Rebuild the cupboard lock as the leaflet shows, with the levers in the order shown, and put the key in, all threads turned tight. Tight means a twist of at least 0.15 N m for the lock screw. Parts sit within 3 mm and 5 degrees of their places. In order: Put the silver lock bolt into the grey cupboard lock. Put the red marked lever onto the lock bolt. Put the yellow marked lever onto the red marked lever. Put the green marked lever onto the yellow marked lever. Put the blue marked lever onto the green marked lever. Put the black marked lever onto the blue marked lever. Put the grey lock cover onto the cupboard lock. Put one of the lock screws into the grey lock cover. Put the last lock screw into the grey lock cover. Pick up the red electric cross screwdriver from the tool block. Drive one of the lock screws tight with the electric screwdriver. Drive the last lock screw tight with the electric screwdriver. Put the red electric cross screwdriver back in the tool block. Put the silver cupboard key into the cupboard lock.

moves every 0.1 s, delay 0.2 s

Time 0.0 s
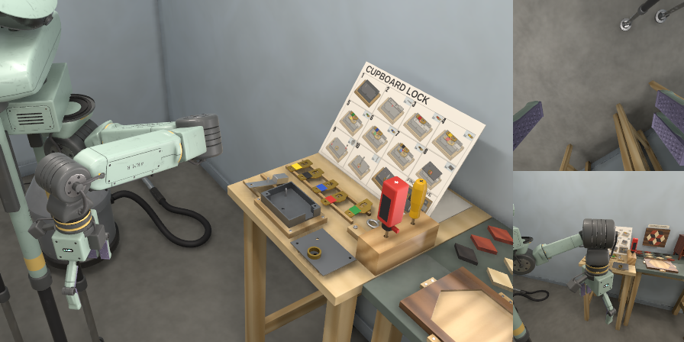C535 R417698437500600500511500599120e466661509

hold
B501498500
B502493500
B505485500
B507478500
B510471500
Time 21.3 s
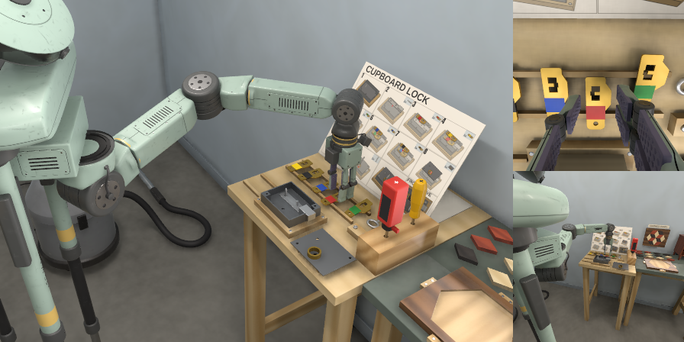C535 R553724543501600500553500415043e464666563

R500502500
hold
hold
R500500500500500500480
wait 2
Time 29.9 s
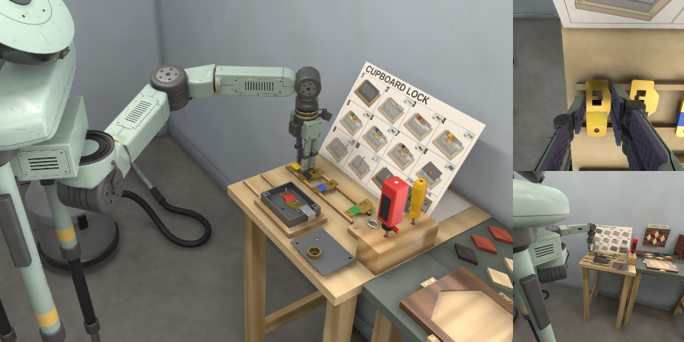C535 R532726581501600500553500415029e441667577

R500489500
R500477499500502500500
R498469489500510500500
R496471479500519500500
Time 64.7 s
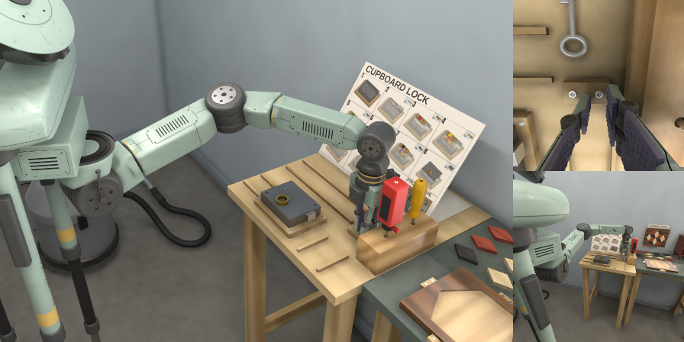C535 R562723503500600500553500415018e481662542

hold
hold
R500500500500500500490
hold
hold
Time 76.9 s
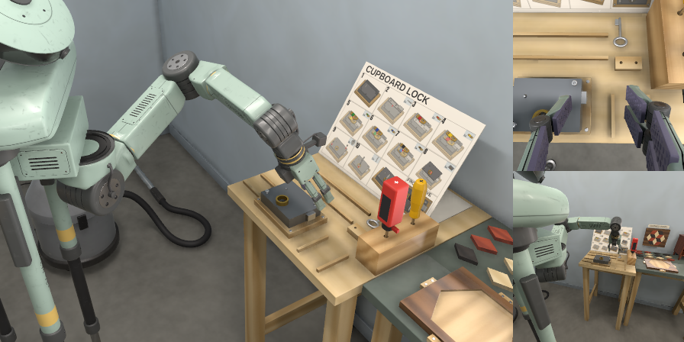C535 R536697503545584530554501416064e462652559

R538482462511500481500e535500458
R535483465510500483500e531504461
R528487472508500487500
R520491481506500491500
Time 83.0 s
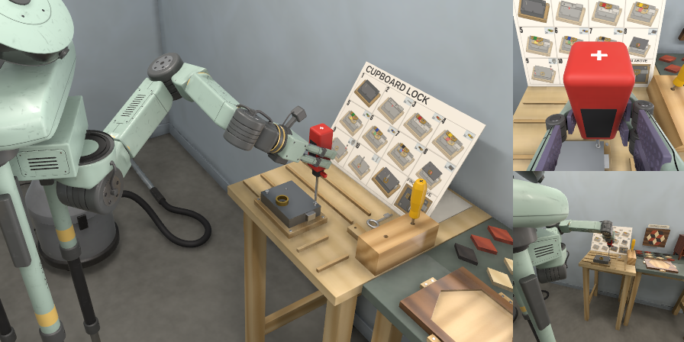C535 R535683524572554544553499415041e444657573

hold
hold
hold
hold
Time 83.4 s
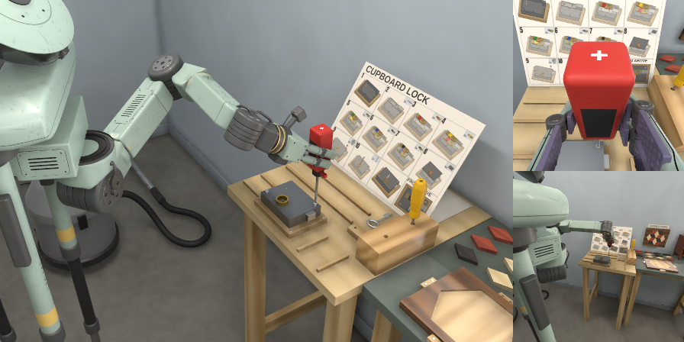C535 R535683524572554544553499415041e444657573

hold
hold
R501505501
hold
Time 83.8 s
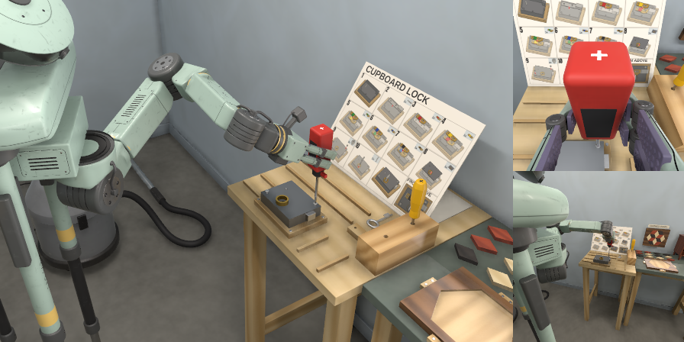C535 R535683524572554544553499415041e444657573

hold
hold
hold
hold
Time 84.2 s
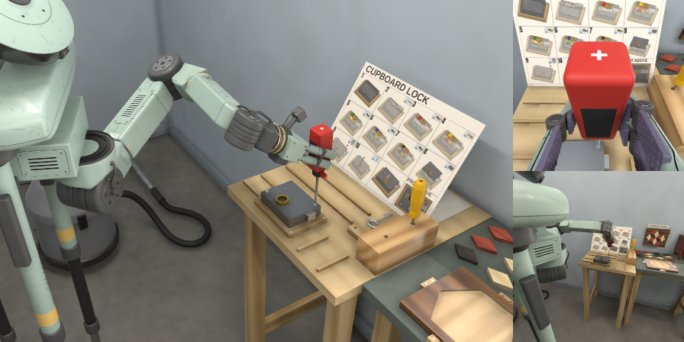C535 R535683524572554544553499415041e444657573

hold
hold
R500505500
hold
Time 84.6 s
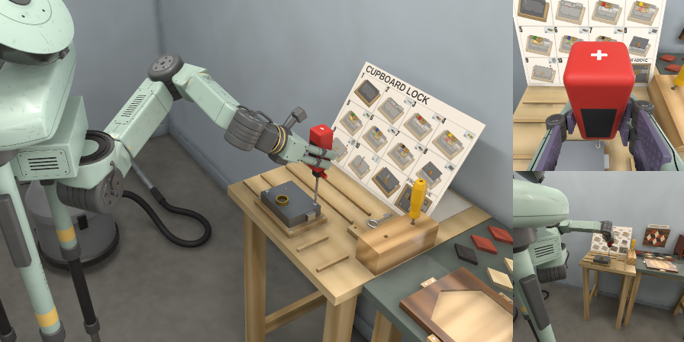C535 R536683524572554544553499415041e444657573

hold
hold
hold
R501505501
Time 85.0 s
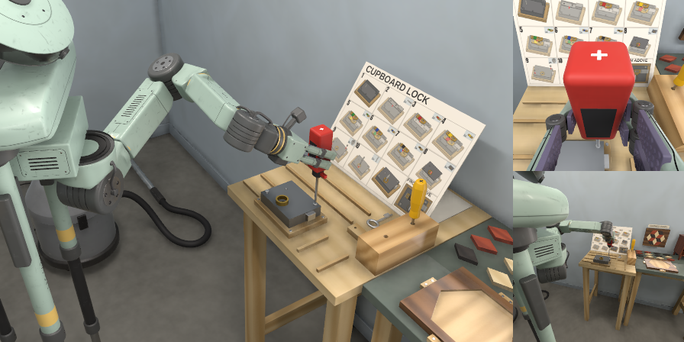C535 R535683524572553544553499415041e444657573

hold
hold
hold
hold
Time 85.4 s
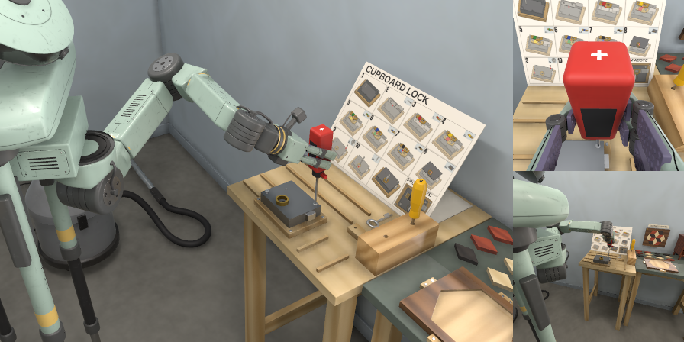C535 R535683524572554544553499415041e444657573

hold
hold
hold
hold
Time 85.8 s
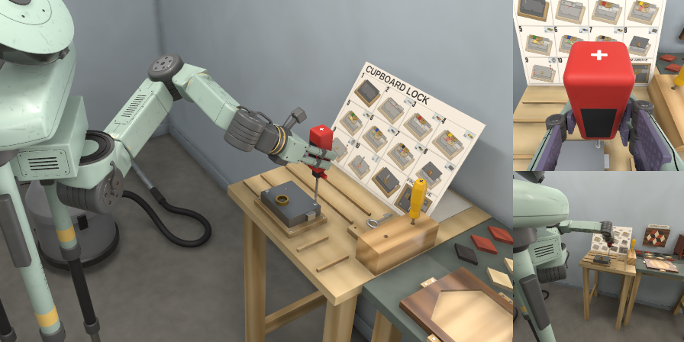C535 R535683524572554544553499415041e444657573

hold
R500505500
hold
hold
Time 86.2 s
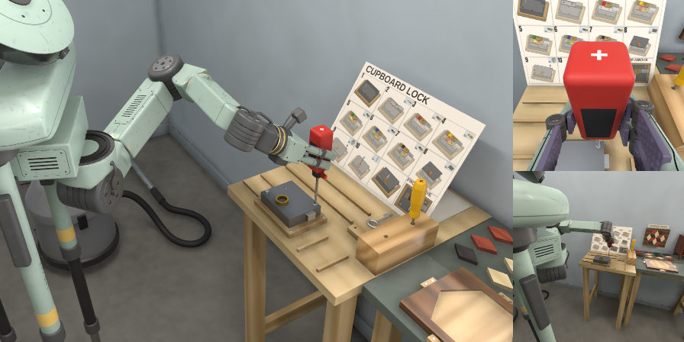C535 R535684524572554544553499415041e444657573

hold
hold
hold
hold
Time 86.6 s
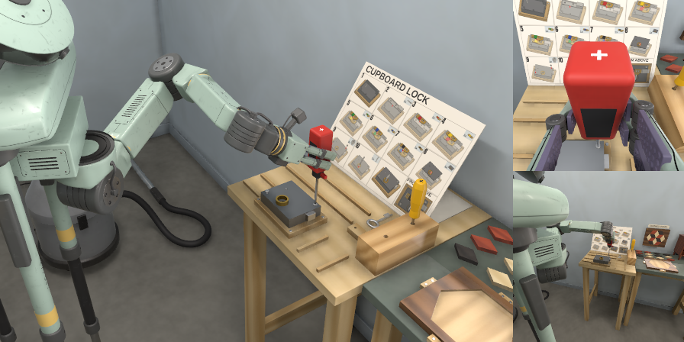C535 R535684524571553546554499416041e444657573

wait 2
R500502500
R500500499
R499499499501501501500
R499497499501499501500
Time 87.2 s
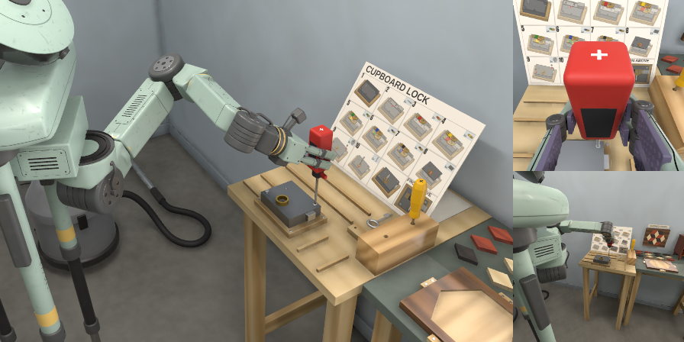C535 R535684524571553545554499416041e444657573

R499495499501498501500
R499493500500498501500
hold
R500498500
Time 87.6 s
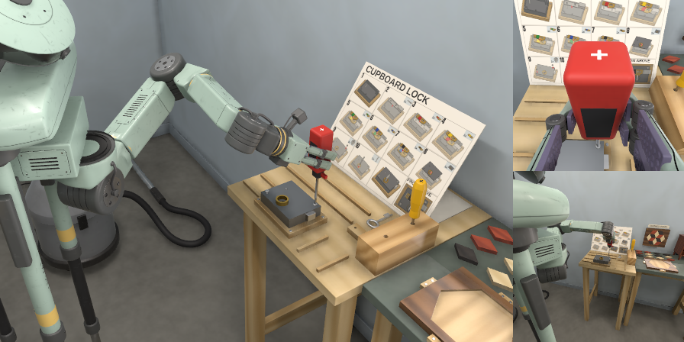C535 R535683524570553547556500417041e445656572

hold
hold
R496490501500499500500
R491483503500498500500
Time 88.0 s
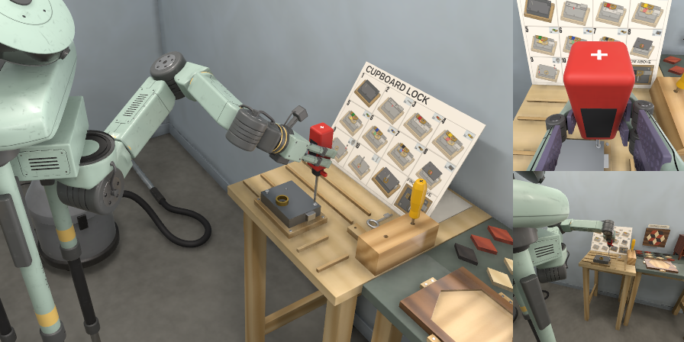C535 R535682524570554547556500417041e445656572

R477486509500495499500
R464494515500492499500
R455499519500490499500
R453500520500490500500
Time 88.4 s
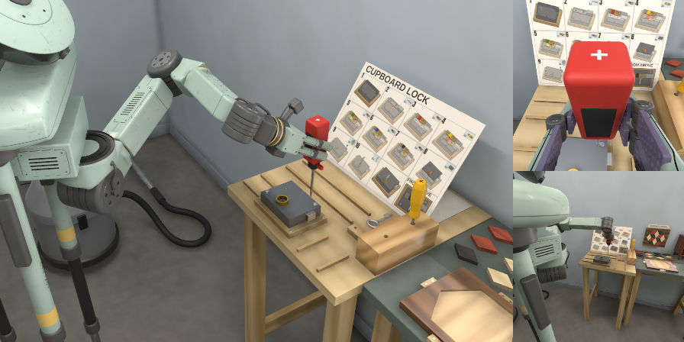C535 R529677526568554551560499420041e440653574

R456500518500491500500e466487506
R463502516500492500500e467483502
R475507510500494500500e479491501
R487512506500496501500
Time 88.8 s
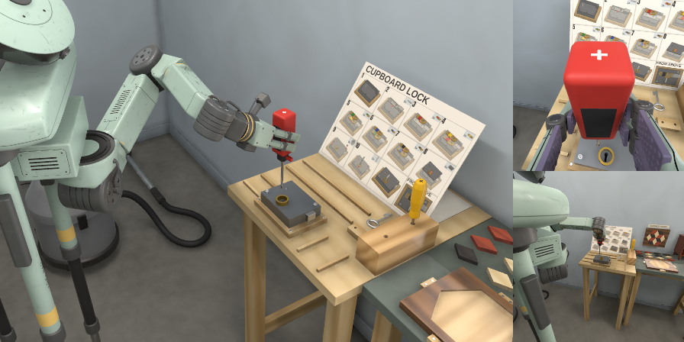C535 R510677534561553559570499429041e426650577

R495509503
hold
hold
hold
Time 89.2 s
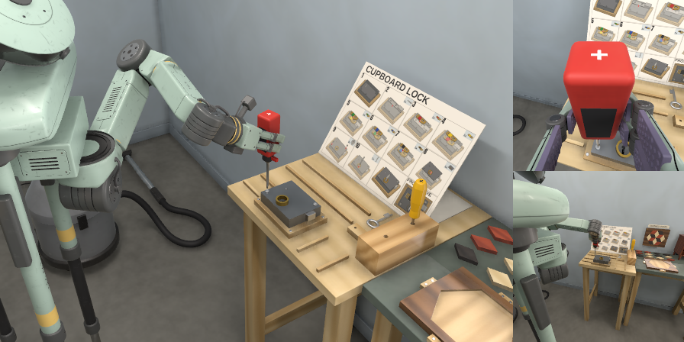C535 R505681537558553562573499432041e424650577

R501501499
R501503498
R500505498
R500505499
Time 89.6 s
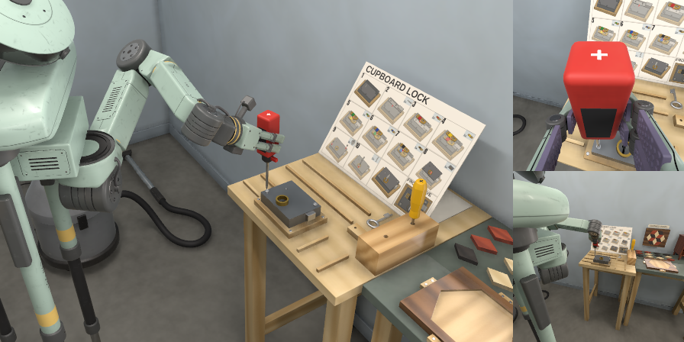C535 R505681537558553562573499432041e425650577

R500505500
R501506501
hold
hold
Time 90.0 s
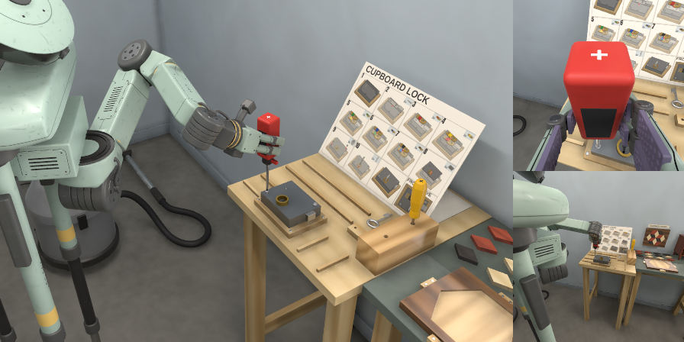C535 R505682536558553562573500432041e425650577

hold
R501506500
hold
hold
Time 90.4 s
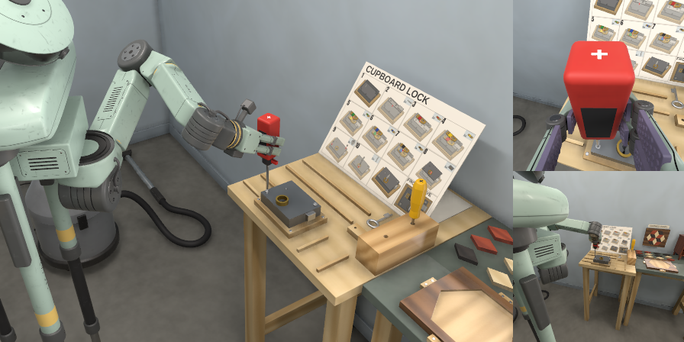C535 R505683536558553562573500432041e425650577

hold
hold
hold
hold
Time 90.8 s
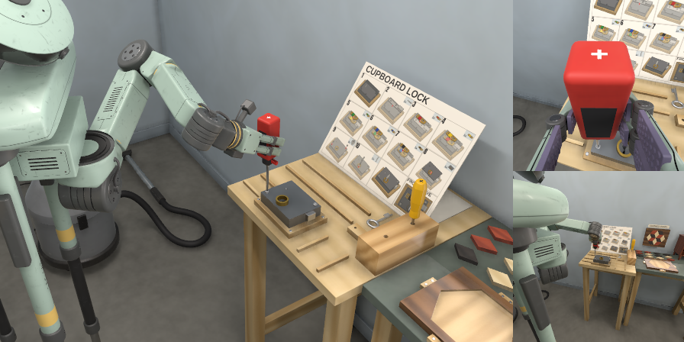C535 R505683536558553562573500432041e425650577

hold
hold
R501505500
hold
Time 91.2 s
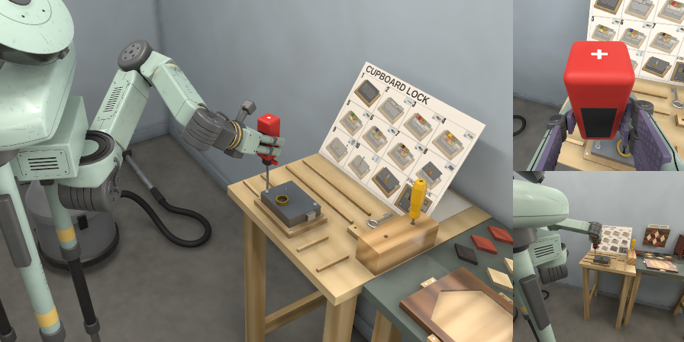C535 R505683536558553562573500432041e425650577

hold
R501505500
hold
hold
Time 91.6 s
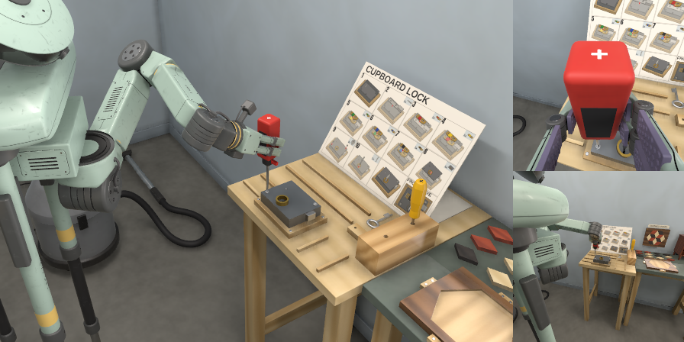C535 R505683536558553562573500432041e425650577

hold
hold
R501505500
hold
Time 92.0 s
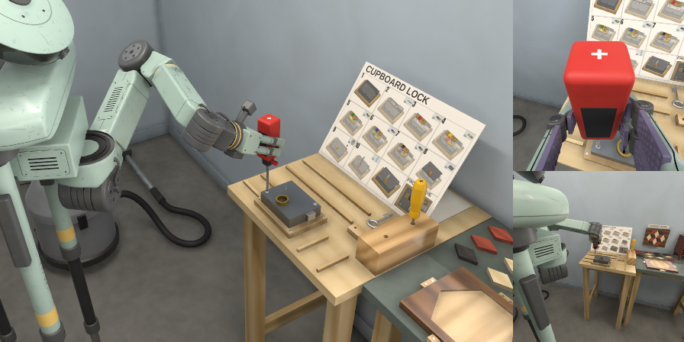C535 R505683536558553562573500432041e426650577

hold
hold
hold
hold
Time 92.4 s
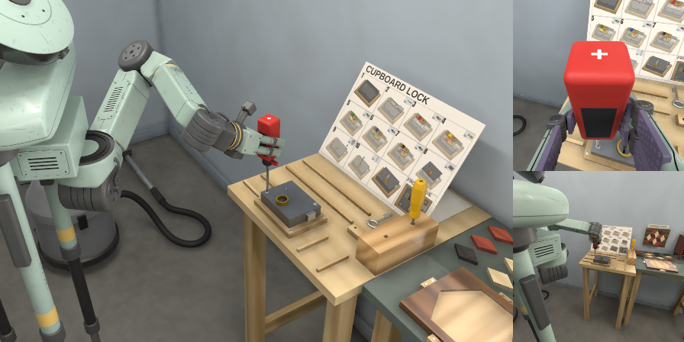C535 R505684536558553562573500432041e426650577

hold
R500505500
hold
hold
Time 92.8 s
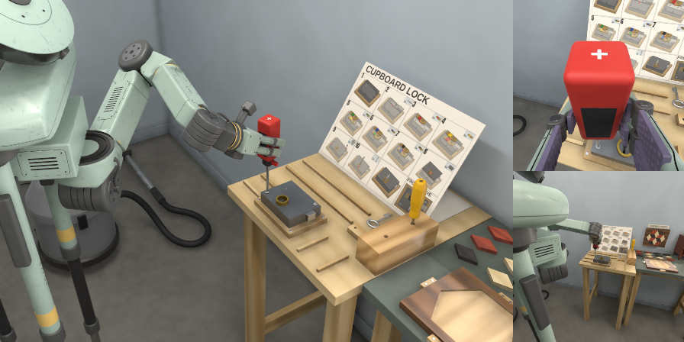C535 R505684536558553562573500432041e426650577

hold
hold
R501505500
hold
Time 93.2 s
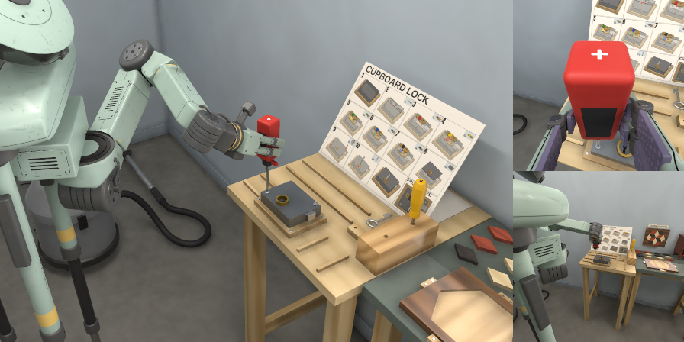C535 R505684536557552563574500433041e426650577

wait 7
R500503499
R500501499
R500499499499500500500
R500498499499499500500
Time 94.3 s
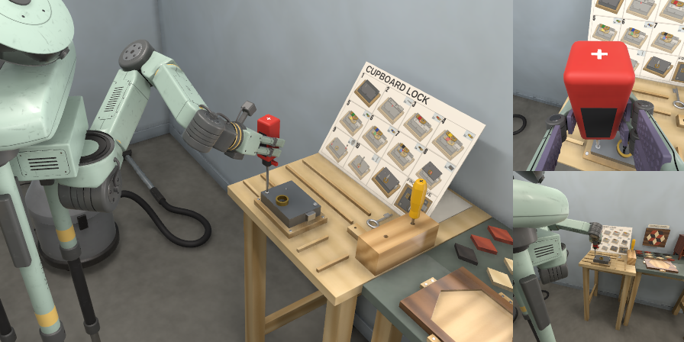C535 R505684536557553563574500433041e426650577

R500496499499498500500
R499494499499498500500
R499494499
R500498500500499500500
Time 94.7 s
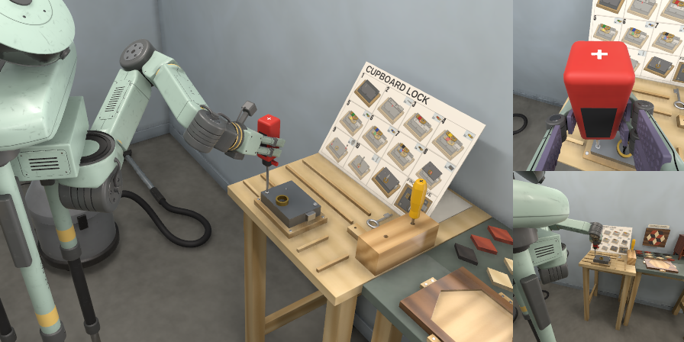C535 R505683536556553564575500434041e427649576

hold
hold
R500487500
R504477498
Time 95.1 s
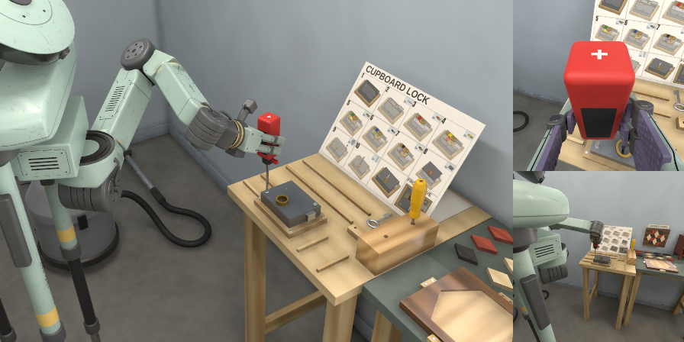C535 R505682536555553564576499435041e427648576

R516476489500502500500
R531482479500504499500
R542490470501506499500
R545496467500507499500
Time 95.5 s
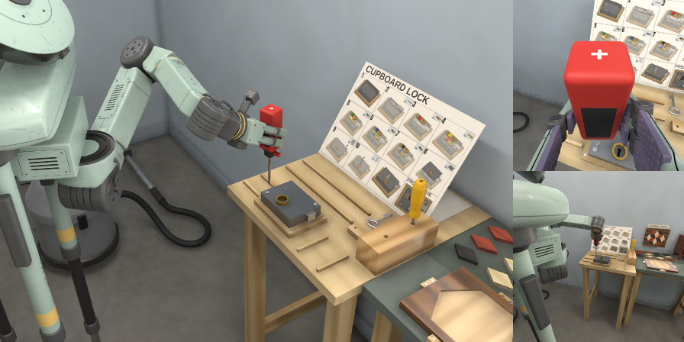C535 R510674533556554563575499434041e433644572

R547499466500507500500
R549500465500507500500
R548499465500508499500e543509477
R547499465500508499500e543518479
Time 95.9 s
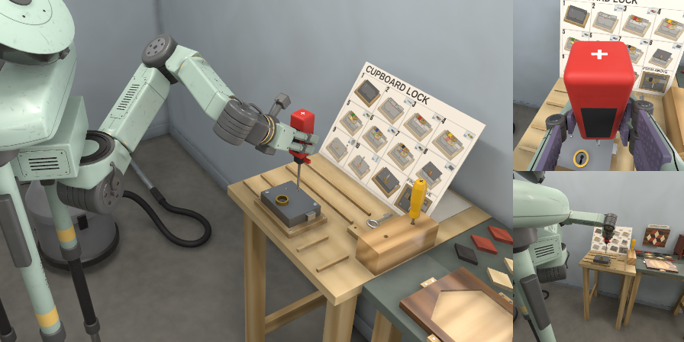C535 R529673520561554558569500428041e450641561

R547500466500507499500e539514476
R548501466500507499500
R548500465500507499500
R547499466500507499500
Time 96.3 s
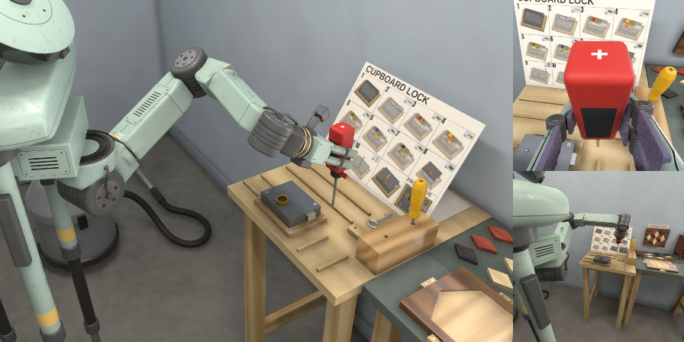C535 R549673505566553552562500422041e466646551

R542499470500507499500e528519475
R534501475500506499500e524522480
R522508484500504499500
R512512491
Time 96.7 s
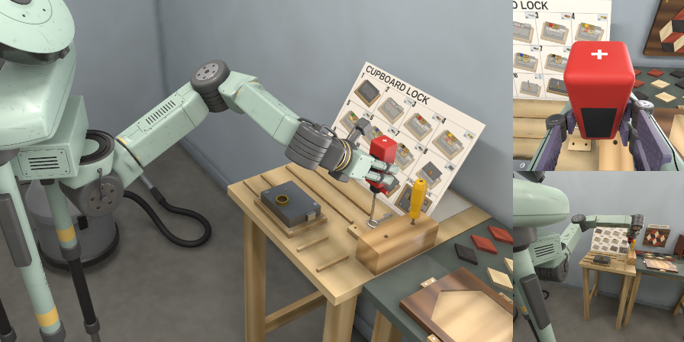C535 R568673492571554546555499416041e478652539

R504509497
hold
hold
hold
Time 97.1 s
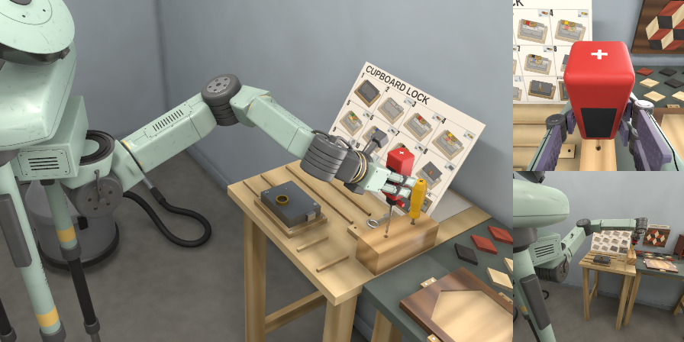C535 R573676489572553544553499415041e480654537

R499504499
R499509498
R499513499501500500500
R499514500
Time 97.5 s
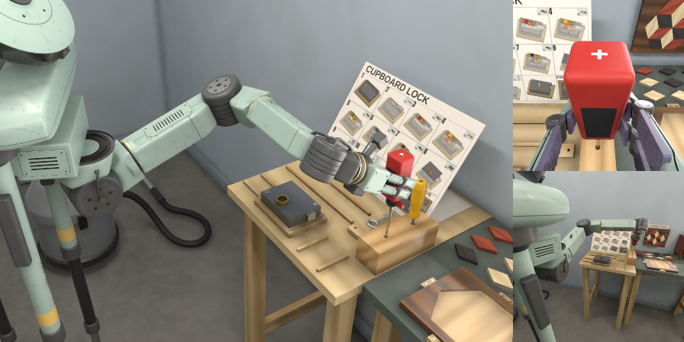C535 R573678488573553544552499415041e480655537

R499518500
R500522500
R500524500
R500522500
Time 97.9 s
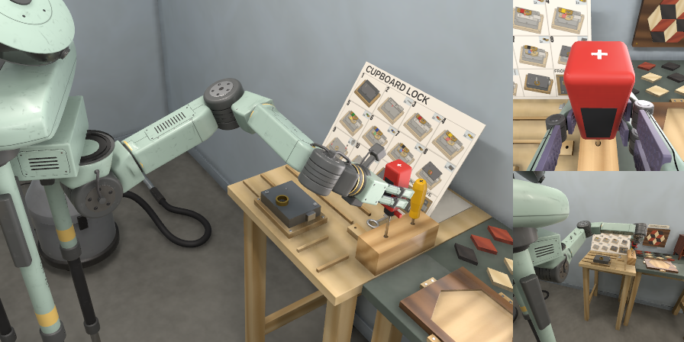C535 R572686488573552545553500415041e481659538

R499517500
R499512499
hold
R500501500
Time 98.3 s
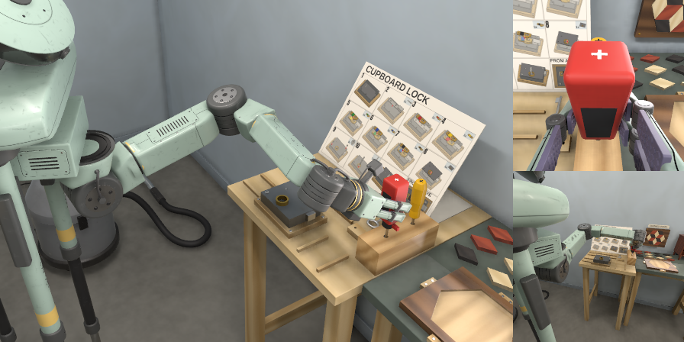C535 R572694488573552545552500415041e482662539

hold
hold
R500501500500500500518
hold
hold
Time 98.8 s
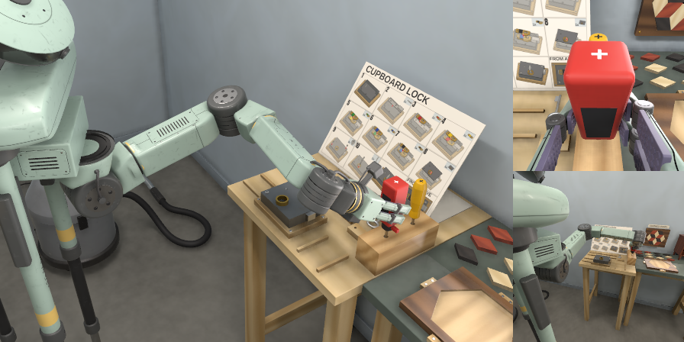C535 R572694488573553545552500415042e482662539

hold
hold
hold
hold
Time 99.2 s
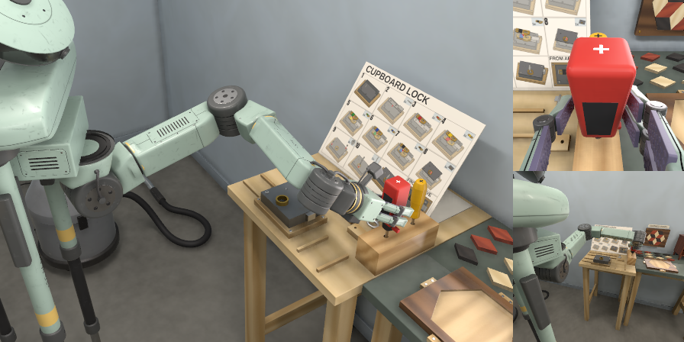C535 R572695488573552545552500415060e482662539

hold
R491494495
R482487489
R475481484
R472479483500501501485
R473484488503503504500
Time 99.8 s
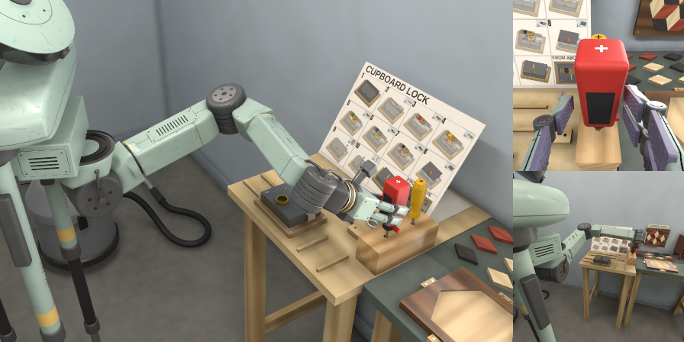C535 R566690484573552544552499415060e482660538

R476490495505506507500
R483497502507509510500
R488502508509510512500
R491506511510512513500
